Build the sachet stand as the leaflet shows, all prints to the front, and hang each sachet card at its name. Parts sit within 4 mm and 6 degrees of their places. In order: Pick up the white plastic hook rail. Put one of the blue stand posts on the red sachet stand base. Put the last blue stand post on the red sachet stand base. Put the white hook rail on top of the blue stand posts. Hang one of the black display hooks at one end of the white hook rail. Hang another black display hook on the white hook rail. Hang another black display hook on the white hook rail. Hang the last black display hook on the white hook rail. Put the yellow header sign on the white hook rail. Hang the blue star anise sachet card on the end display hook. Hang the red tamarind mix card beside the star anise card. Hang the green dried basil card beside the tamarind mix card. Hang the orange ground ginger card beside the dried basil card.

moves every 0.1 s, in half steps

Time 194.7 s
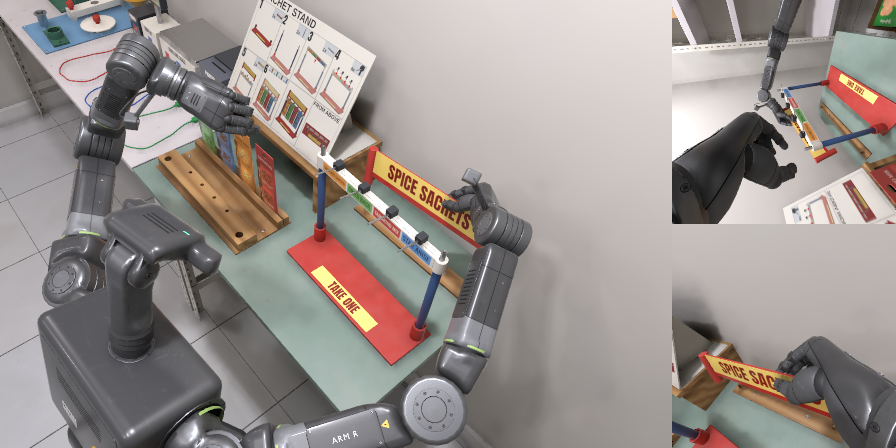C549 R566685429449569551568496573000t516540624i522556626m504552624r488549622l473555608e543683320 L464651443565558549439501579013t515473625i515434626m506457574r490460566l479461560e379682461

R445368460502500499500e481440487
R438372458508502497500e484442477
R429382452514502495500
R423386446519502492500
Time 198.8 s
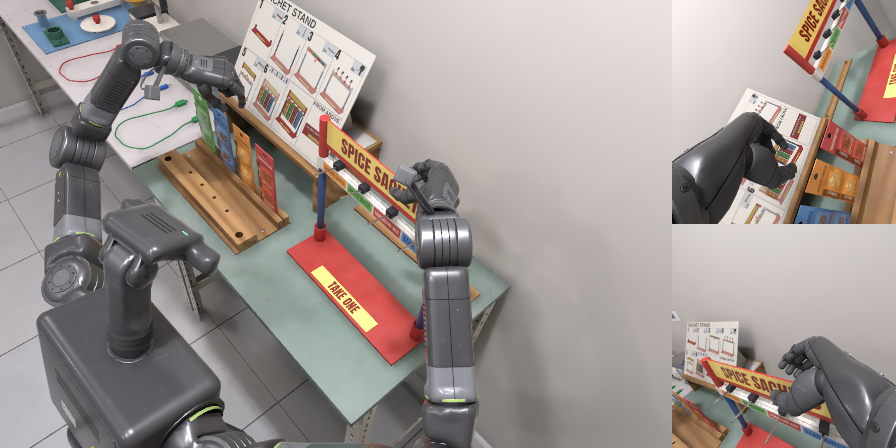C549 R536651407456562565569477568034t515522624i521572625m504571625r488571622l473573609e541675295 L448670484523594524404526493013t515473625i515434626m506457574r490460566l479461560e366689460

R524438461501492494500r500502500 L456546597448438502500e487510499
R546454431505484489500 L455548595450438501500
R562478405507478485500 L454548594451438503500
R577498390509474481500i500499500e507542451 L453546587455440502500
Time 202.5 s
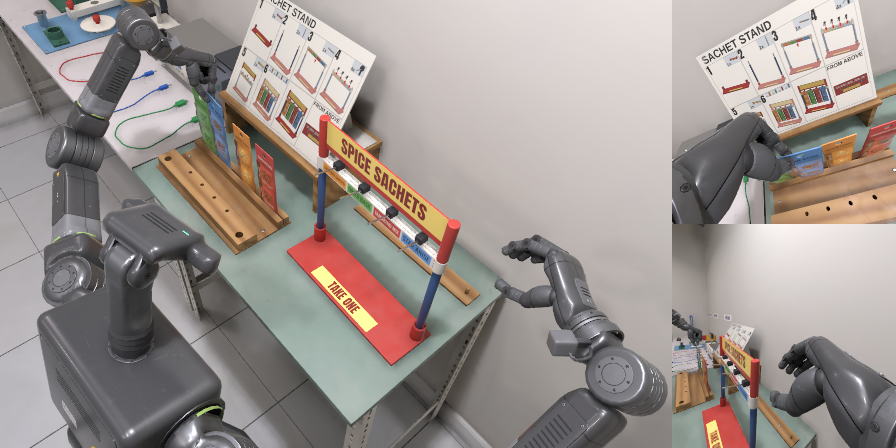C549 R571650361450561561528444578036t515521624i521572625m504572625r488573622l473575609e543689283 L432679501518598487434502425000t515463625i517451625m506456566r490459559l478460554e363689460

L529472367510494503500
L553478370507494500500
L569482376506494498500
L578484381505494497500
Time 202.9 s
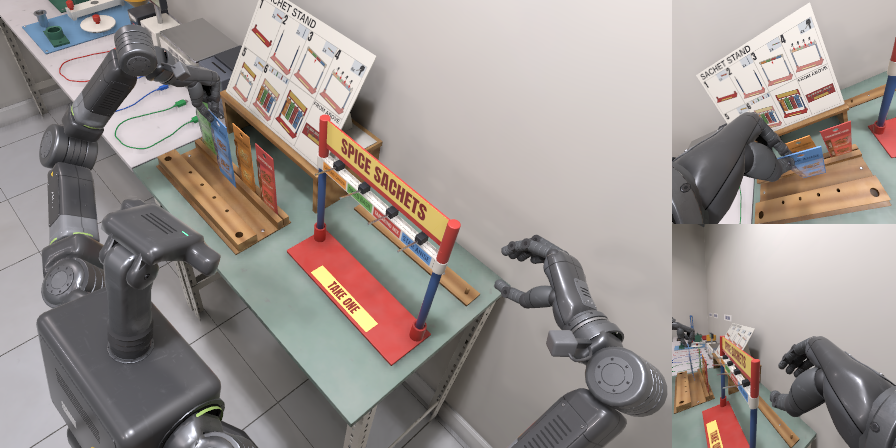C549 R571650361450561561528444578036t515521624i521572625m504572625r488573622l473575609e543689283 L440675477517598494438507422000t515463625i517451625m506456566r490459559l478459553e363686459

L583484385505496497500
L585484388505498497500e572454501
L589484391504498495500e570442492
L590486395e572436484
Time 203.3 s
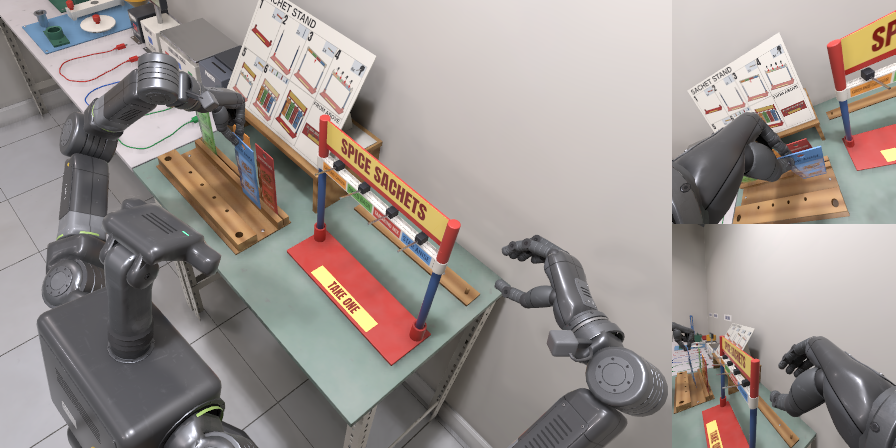C549 R571650361450561561528444578036t515521624i521572625m504572625r488573622l473575609e543689283 L455672458519598498439510421000t515463625i517451625m506456566r490459559l478459553e376678459

L591488397501500494500e581440480
L593488400501502494500e577434470
L593490400500504493500t502489497i500503499r500499499e582442467
L593490400498504494500e591450463
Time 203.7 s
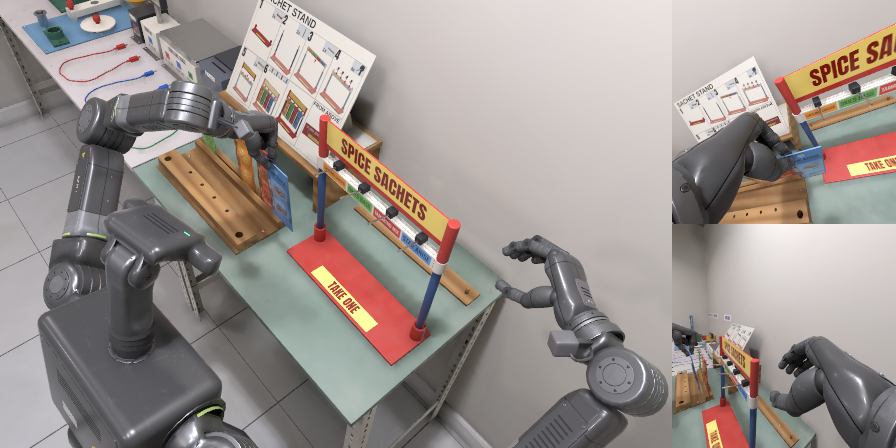C549 R571650361450561561528444578036t515521624i521572625m504572625r488573622l473575609e543689283 L476670436523597499440514421000t515463625i517451625m506456566r490458558l478459553e392665454

L593492400495506493500e600464461
L595494402495506493500e598468455
L593496403495508493500e595474450
L590498405495508493500e592480447
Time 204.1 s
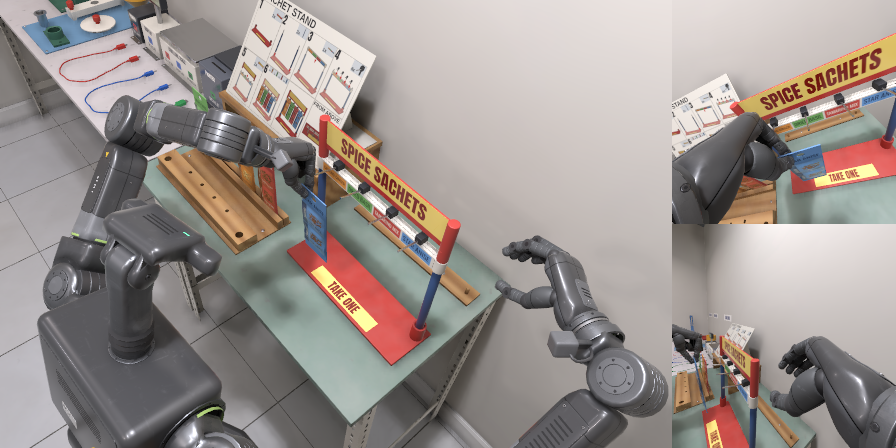C549 R571650361450561561528444578036t515521624i521572625m504572625r488573622l473575609e543689283 L495669416526596496437513424000t515462625i517450625m506456566r490458558l478459553e411658445

L590498405494508495500e589484442
L587500405494510495500e583490441
L583502410495510493500e578496440
L581502414495508493500e573498437
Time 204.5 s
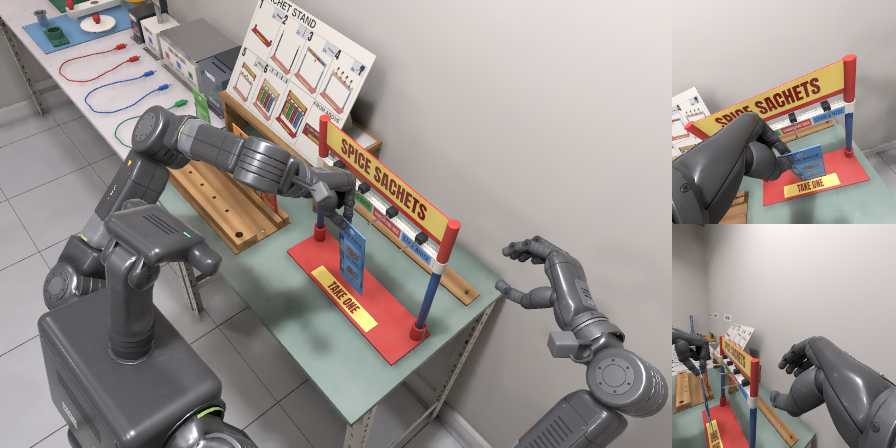C549 R571650361450561561528444578036t515521624i521572625m504572625r488573622l473575609e543689283 L513669398528595490433513427000t515462625i517450625m506456566r490458558l478459553e427656434

L573504424494506495500e567502438
L560502450495506496500e548504454
L545500481e527500469
L523498501e510498486
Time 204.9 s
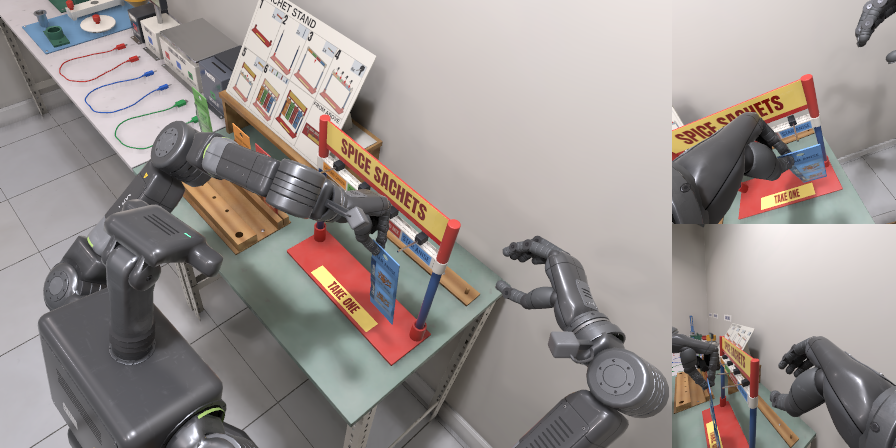C549 R571650361450561561528444578036t515521624i521572625m504572625r488573622l473575609e543689283 L526670387530595487430512429000t515462625i517450625m506456566r490458558l478459553e437656424

L507498503500500497500
hold
hold
hold
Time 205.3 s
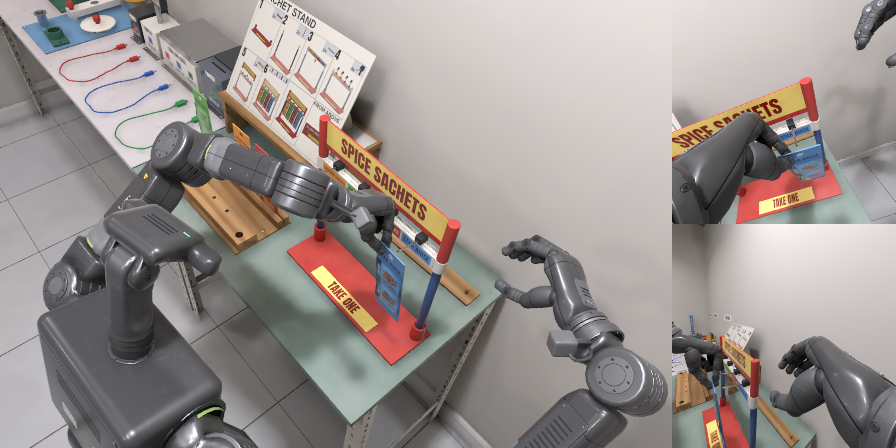C549 R571650361450561561528444578036t515521624i521572625m504572625r488573622l473575609e543689283 L528670387530594487430513429000t515462625i517449625m506456566r490458558l478459553e437655423

hold
L496496501
L494496502
hold
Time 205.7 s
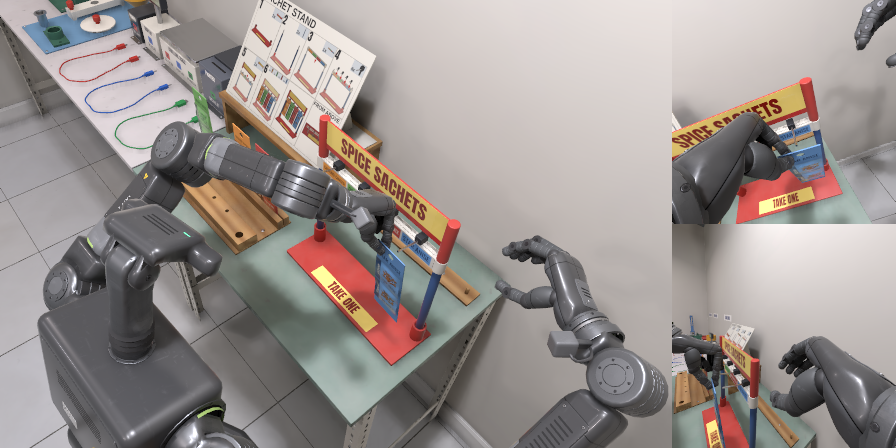C549 R571650361450561561528444578036t515521624i521572625m504572625r488573622l473575609e543689283 L528670387531594487430513429000t515462625i517449625m506456566r490458558l478459553e437655424

hold
hold
L504498509500500497500i501505498
L512498516501500494500t501492498r500500501
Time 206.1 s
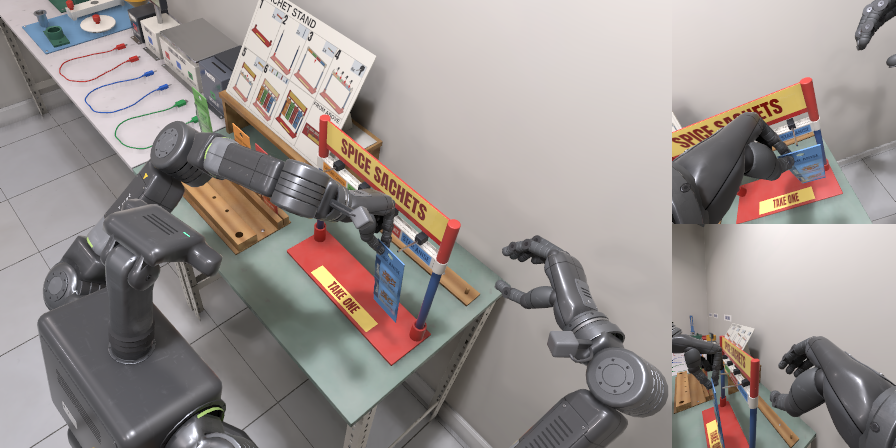C549 R571650361450561561528444578036t515521624i521572625m504572625r488573622l473575609e543689283 L528670388531594487430513429000t515462625i517449625m506456566r490458558l478459553e437655424

L517500520503500490500t501493498i501504499m500500501l501500501
L516500516506500488500t500494498i500503499m500500502r500501502l501500502
L516502516508500487500i500502499m500501503r500501502
L517504517509498489500r500501502l500501502
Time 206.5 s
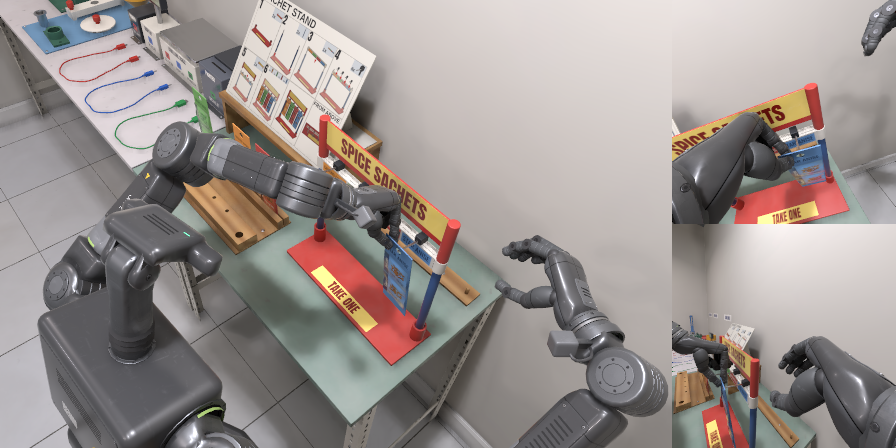C549 R571650361450561561528444578036t515521624i521572625m504572625r488573622l473575609e543689283 L532671391537592490431520430000t515462625i517450625m506456568r490459560l479459554e437657425

L519506521509498489500t501495499m500500502r500500502
L520506518509500489500m500500502r500500502l500501502
L512502511
L502498503502500496500
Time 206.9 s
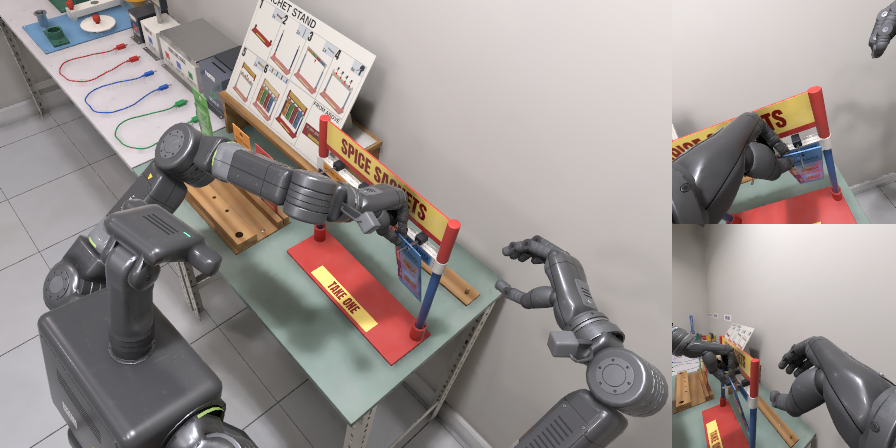C549 R571650361450561561528444578036t515521624i521572625m504572625r488573622l473575609e543689283 L536672394543590495433528431000t515463625i517450625m506456570r490459562l479461556e438659427

L496496501m500500501
Li500501500
L496498501
L498500501499500498500r500500501
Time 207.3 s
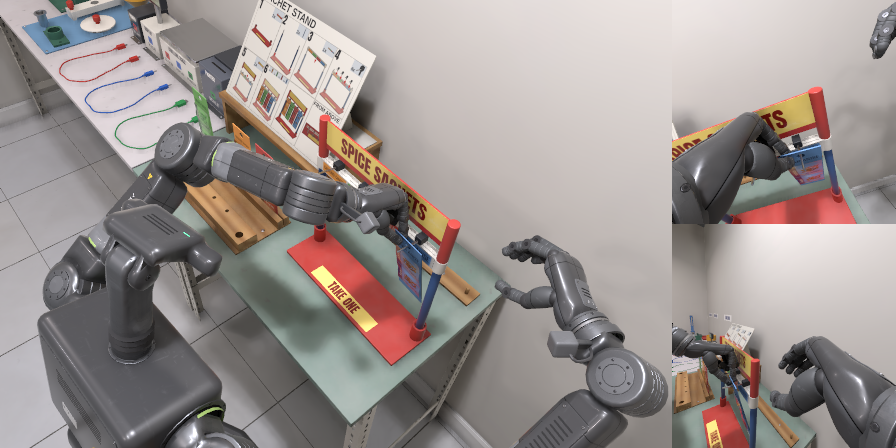C549 R571650361450561561528444578036t515521624i521572625m504572625r488573622l473575609e543689283 L536672395544590495434529431000t515462625i517449626m506457571r490459563l479461557e437658427

L498500501498498494500
L497502502498498494500
L497504502
L497504502
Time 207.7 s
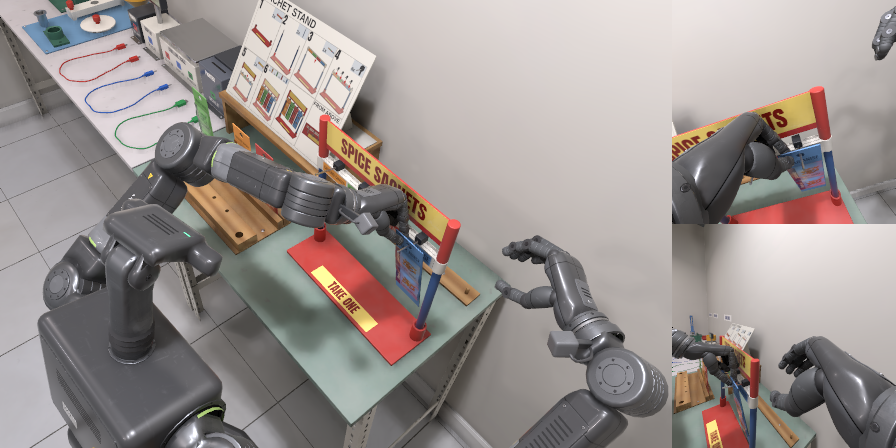C549 R571650361450561561528444578036t515521624i521572625m504572625r488573622l473575609e543689283 L536672395546589495435530430000t515462625i517448626m506456571r490459563l479461557e437659428

hold
hold
hold
hold
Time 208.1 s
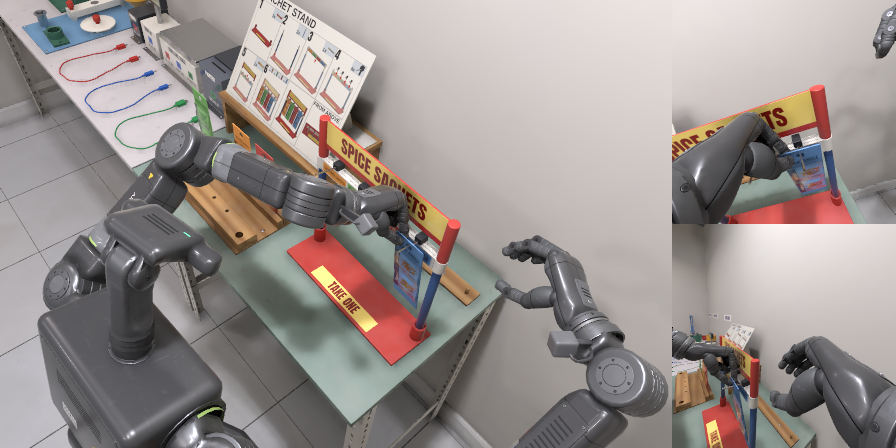C549 R571650361450561561528444578036t515521624i521572625m504572625r488573622l473575609e543689283 L537673395546589495435530430000t515462625i517448626m506456571r490459563l479461557e437659428

hold
Lt500498499i500502499
Lt501500500i500499500
Lt500501500
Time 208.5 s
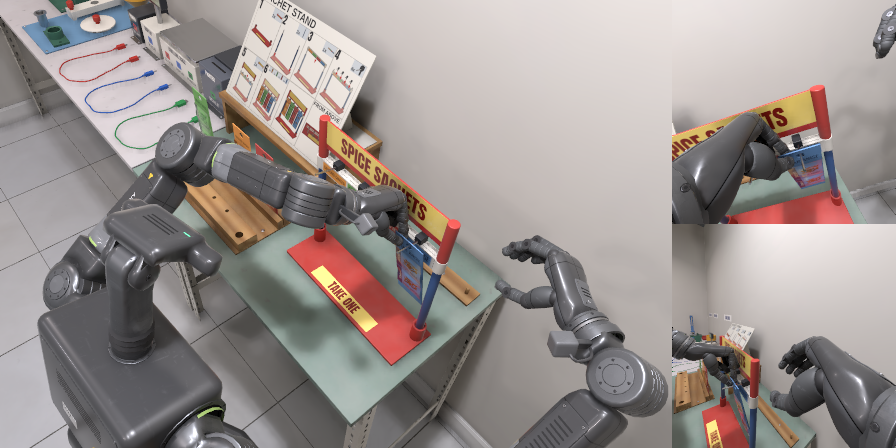C549 R571650361450561561528444578036t515521624i521572625m504572625r488573622l473575609e543689283 L537673395546589495435530430000t515462625i517449625m506456571r490459563l479461557e437659428

Lt500501500i499497501
Lt500501500i499496501
Lt500502500i499495501
Lt500507500i499489500m500500501r500500501l500500501
